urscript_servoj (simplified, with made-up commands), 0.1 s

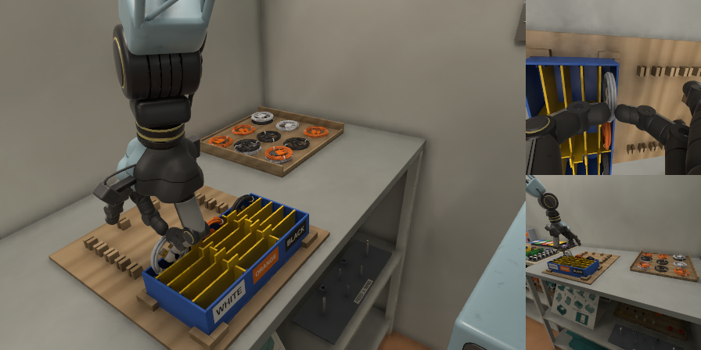R joints -71 37 -53 124 54 31 -27, 580 249 979, 20 2 -98, 97 11 20, 4, tips 0 -16 158, 30 97 176, 0 12 161, -30 95 176. Torso joints 551. Base. Camera 136 476 1339, 62 -62 -49, -73 -68 -5
servoj([-1.2345, 0.6454, -0.9262, 2.1628, 0.9394, 0.5458, -0.4631])
rq_move(248)
set_thumb([0.000, -0.016, 0.158])
set_index([0.030, 0.097, 0.176])
set_middle([0.000, 0.012, 0.161])
set_ring([-0.030, 0.095, 0.176])
set_torso([0.551])
set_base([0.000, 0.000, 0.0000])

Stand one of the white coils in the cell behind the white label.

servoj([-1.1903, 0.6618, -0.8663, 2.1703, 0.9869, 0.5032, -0.5044])
rq_move(255)
set_thumb([0.000, -0.008, 0.154])
set_index([0.030, 0.098, 0.175])
set_middle([0.000, 0.000, 0.154])
set_base([0.000, 0.000, 0.0001])
